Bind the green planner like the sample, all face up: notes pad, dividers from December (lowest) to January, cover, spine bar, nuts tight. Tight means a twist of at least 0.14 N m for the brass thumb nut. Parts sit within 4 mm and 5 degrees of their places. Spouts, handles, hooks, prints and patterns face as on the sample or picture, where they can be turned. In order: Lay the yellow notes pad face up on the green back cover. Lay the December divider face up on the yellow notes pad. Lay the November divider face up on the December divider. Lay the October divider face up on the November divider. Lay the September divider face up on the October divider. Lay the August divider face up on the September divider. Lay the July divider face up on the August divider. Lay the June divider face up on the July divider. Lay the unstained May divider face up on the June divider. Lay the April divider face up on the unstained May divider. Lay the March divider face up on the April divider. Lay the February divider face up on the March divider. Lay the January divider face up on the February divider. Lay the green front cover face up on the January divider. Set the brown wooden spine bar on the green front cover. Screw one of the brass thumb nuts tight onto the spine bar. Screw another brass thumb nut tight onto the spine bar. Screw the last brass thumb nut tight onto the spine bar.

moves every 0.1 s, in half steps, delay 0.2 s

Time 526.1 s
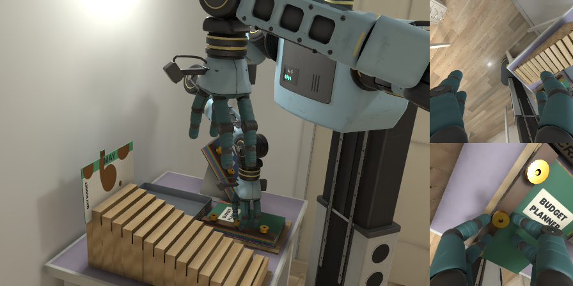C519 R529651514500600500476500597028t519478631i519522631m481522631r481478631e495566575 L504555403500600500460500592112t519566631i519434631m481434631r481566631e569518367

R503500497500528500500t500503500i500498500m500498500r500502500
R504500492500556500500t500503498i500495498m500496498r500505498
R502500487500590500500t500506498i500490496m500492497r500509497
R499500484500618500500t500508497i500486495m500489496r500511496
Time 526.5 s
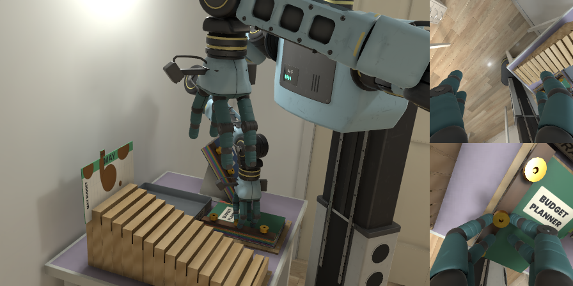C519 R529650514500600500485500599021t519481631i519518632m481517631r481483631e495566575 L504555403500600500461500592112t519566631i519434631m481434631r481566631e569518367

R493500481498634501500i500487495
R490500482498640501500t500509497i500486495m500493498r500506498
R487498486498640501500m500497499
R483498489500640500500
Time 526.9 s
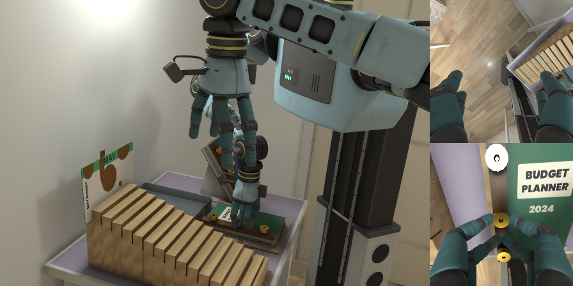C519 R529651511500600500551500586019t519482631i519517631m481508627r481493628e500570577 L504555403500600500461500592112t519566631i519434631m481434631r481566631e569518367

R483500493500642500500
R480500496500642500500
R480500503500642500500
R481498507501640502500
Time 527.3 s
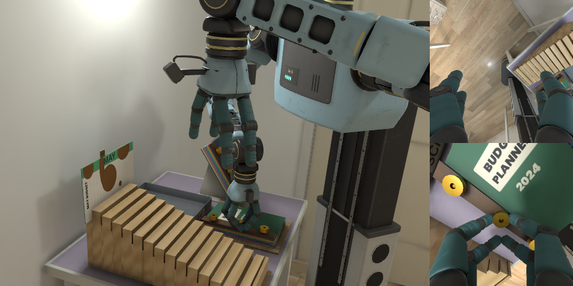C519 R526651509500600500598500519019t519483631i519517631m481507627r481493628e506573579 L504555403500600500460500592112t519566631i519434631m481434631r481566631e569518367

R482498510501640502500
R486498513501640502500
R488500519498642501500
R492500520498642501500
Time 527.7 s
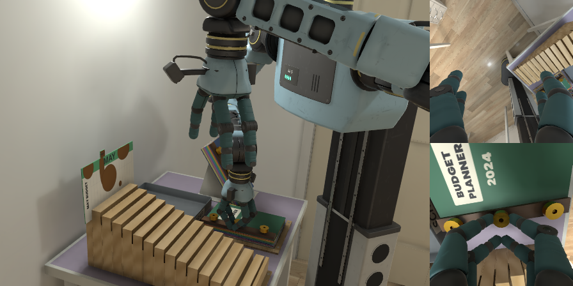C519 R522651510500600500580500440019t519483631i519517631m481507627r481493628e512574582 L504555403500600500461500592112t519566631i519434631m481434631r481566631e569518367

R497500522500640500500
R500498523500640500500
R505498521500640500500
R509500520500642500500
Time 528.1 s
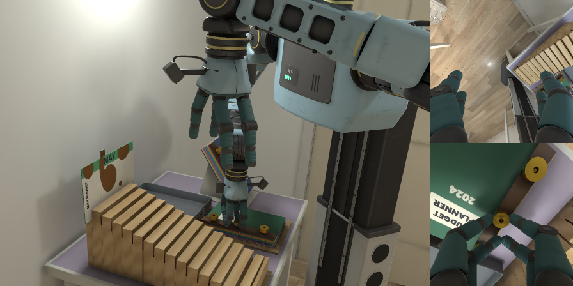C519 R521651513500600500508500400019t519483631i519517631m481507627r481493628e519574586 L504555403500600500461500592112t519566631i519434631m481434631r481566631e569518367

R513500519500642500500
R517498517500642500500
R519498512501640502500
R522500509501640502500
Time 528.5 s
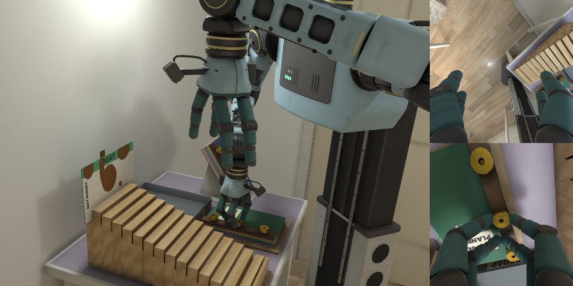C519 R522651516500600500431500428019t519483631i519517631m481507627r481493628e529574589 L504555403500600500461500592112t519566631i519434631m481434631r481566631e569518367

R523500505500640500500e587508489
R523500500500642500500e595506480
R521498495500642500500e601506469
R520498491500642500500
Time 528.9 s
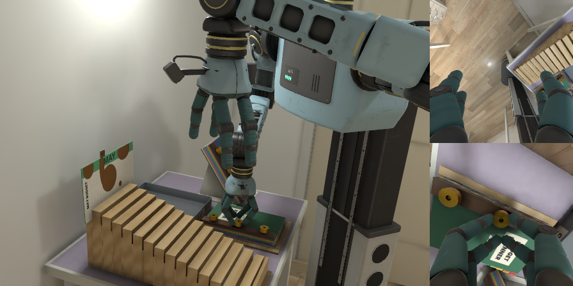C519 R525651518500600500400500503019t519483631i519517631m481507627r481493628e543575589 L504555403500600500460500592112t519566631i519434631m481434631r481566631e569518367

R519500487501640502500
R516500484501640502500
R511500483501640502500e607496418
R508498480500640500500e599492408
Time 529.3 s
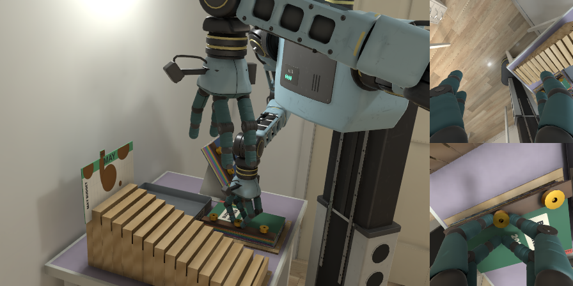C519 R528651516500600500436500577019t519483631i519517631m481507627r481493628e561576582 L504555403500600500461500592112t519566631i519434631m481434631r481566631e569518367

R504498480500640500500e590488399
R499500479500638500500e581482391
R496500482501622502500e564480397
R495500487501600502500e546482414
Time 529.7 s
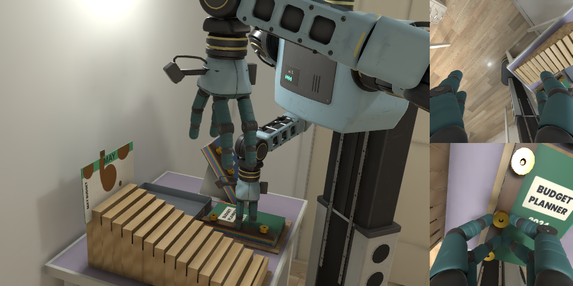C519 R529651513500600500515500599019t519483631i519517631m481507627r481493628e579575567 L504555403500600500460500592112t519566631i519434631m481434631r481566631e568519367

R496500495501562502500
R499498498500530500500
hold
hold
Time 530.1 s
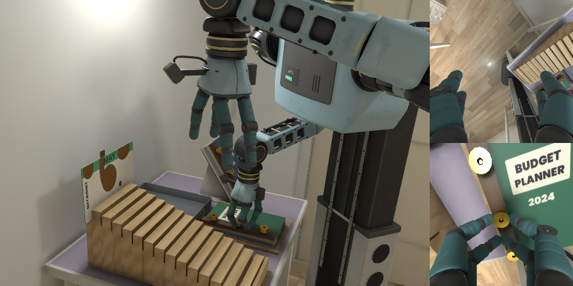C519 R529651510500600500564500577019t518482631i519517631m481507627r481493628e588572552 L504555403500600500461500592112t519566631i519434631m481434631r481566631e568518367

R501500502
Rt500506498i499489496
Rt500502500i500496499m500499500r500501500
R503500501500498500500t500499500i500501500m500501500r500499500
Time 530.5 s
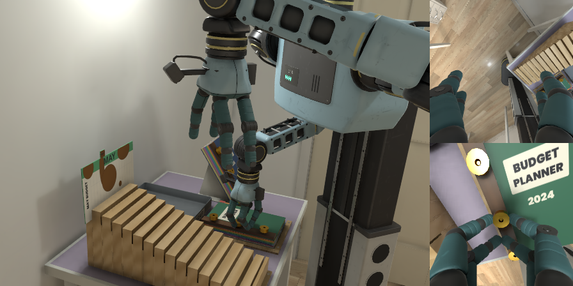C519 R528651510500600500565500576019t518482631i519517631m481507627r481493628e589572551 L504555403500600500461500592112t519566631i519434631m481434631r481566631e569518367

R504500505500476500500t500497500i500503500m500503500r500497500
R505500509500446500500t500495500i500505500m500505500r500495500
R505500515498412501500t500493500i500507500m500512502r500488502e460514580
R507500519498388501500t501497500i500505500m500513503r500487503e441516599
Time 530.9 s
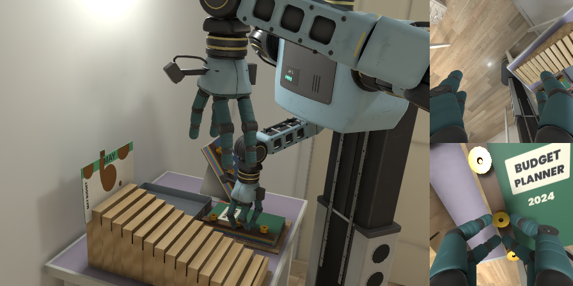C519 R529651510500600500559499580024t518480631i519520631m481509627r481491628e588572552 L504555403500600500461500592112t519566631i519434631m481434631r481566631e568518367

R503500522500374500500i500502500m500511503r500489503e427516606
R502500523500368500500m500507502r500493502e415514602
R497500522500368500500m500504501r500496501e406510594
R494500519499368498500e400506584
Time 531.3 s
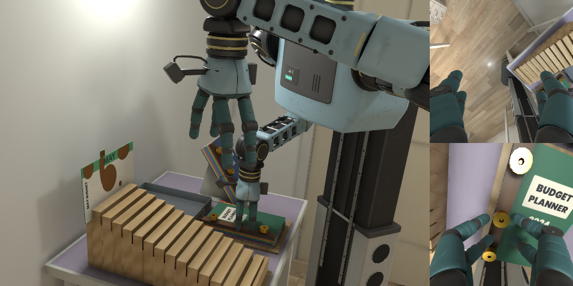C519 R530651513500600500498500600033t519475631i519525631m481521630r481479631e580575566 L504555403500600500461500592112t519566631i519434631m481434631r481566631e569518367

R489500518499368498500e394502573
R487500517499370498500r500499500e394498560
R488500513500386500500e406496545
R488498508500408500500m500501500
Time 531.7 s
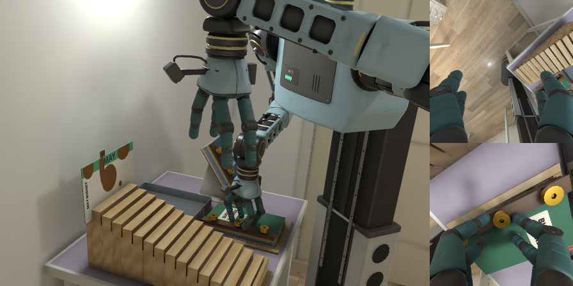C519 R528651516500600500427500568033t519476631i519525631m481524631r481476631e563576581 L504555403500600500461500592112t519566631i519434631m481434631r481566631e569518367

R493498505500442500500
hold
R501500502
hold
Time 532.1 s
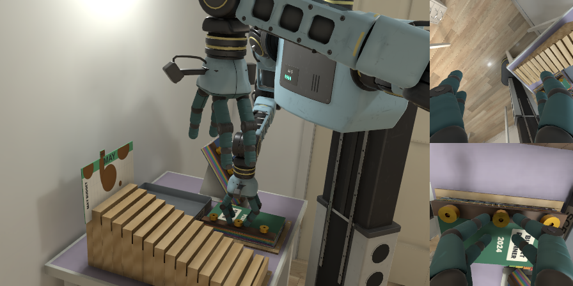C519 R526651518499600500403499524033t519476631i519525631m481524631r481476631e549575588 L504555403500600500461500592112t519566631i519434631m481434631r481566631e569518367

hold
Rt500506500i500494500m500495500r500506500
Rt500503500i500497499m500498500r500503499
R502500499500502500500t500508498i500487496m500487497r500513496
Rt500505500i500495500m500495500r500505500
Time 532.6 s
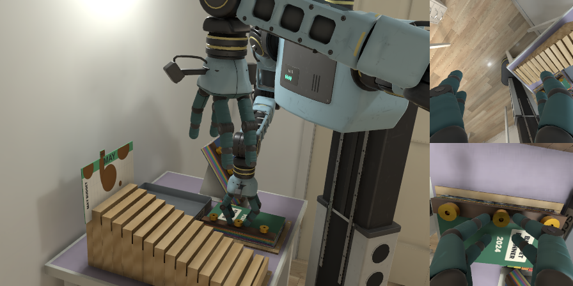C519 R526651518500600500403500522031t519477631i519524631m481524631r481477631e549575588 L504555403500600500460500592112t519566631i519434631m481434631r481566631e569518367

R503500501500502500500i500500501
R503498501500506500500t500498501i500503501m500498502r500501502
R504500501500518500500t500502499i500496499m500499500r500501500
R506500498500534500500t500510496i500484494m500487495r500513495
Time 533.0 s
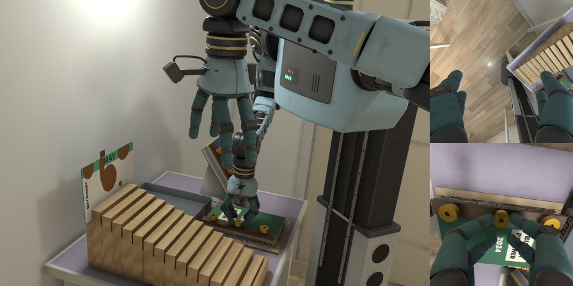C519 R526651518500600500403500523021t519482631i519519631m481517630r481484630e549575588 L504555403500600500461500592112t519566631i519434631m481434631r481566631e569518367

R506500500500544500500t500518492i500473488m500476488r500523488
R508500499500548500500t500520491i500470485m500474486r500526486
R508498497500550500500m500482490r500517490
R508498497500548500500t500519492i500472486m500484491
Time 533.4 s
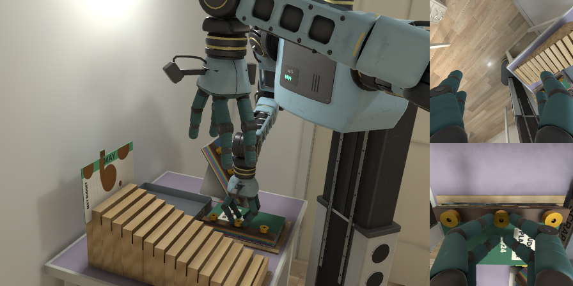C519 R527651517500600500408500539018t519483630i519517630m481507627r481494627e553576586 L504555403500600500461500592112t519566631i519434631m481434631r481566631e569518367

R506498498500540500500r500516491
R504500499500528500500i500473486
R501500502500494500500
hold
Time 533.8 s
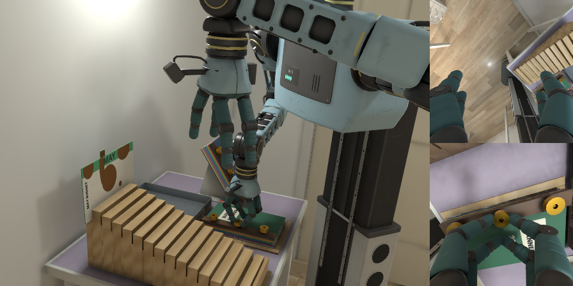C519 R528651517500600500422500562017t518484630i519517630m481505627r481495627e559576583 L504555403500600500460500592112t519566631i519434631m481434631r481566631e569518367

hold
hold
hold
R503500501500510500500t500518493i499473487m500485492r500515492
